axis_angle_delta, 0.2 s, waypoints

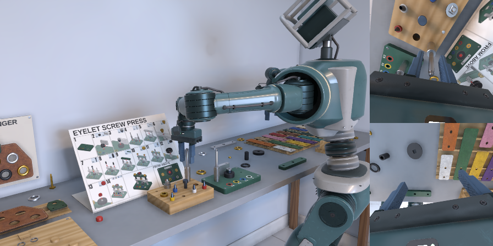R 352 -339 193, -1 -1 -100, 0 -100 1, 110. L 443 265 124, 0 0 -100, 100 0 0, 33. Base. Camera -272 1241 540, 58 -78 -22, -81 -59 -3

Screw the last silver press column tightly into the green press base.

right position: -0.1 0.0 0.0; rotation: 0.75 -0.66 -0.06 0.8
left position: 0.0 0.0 -2.6; rotation: -0.96 -0.28 0.02 0.5
base: 0.0 0.0 0.0
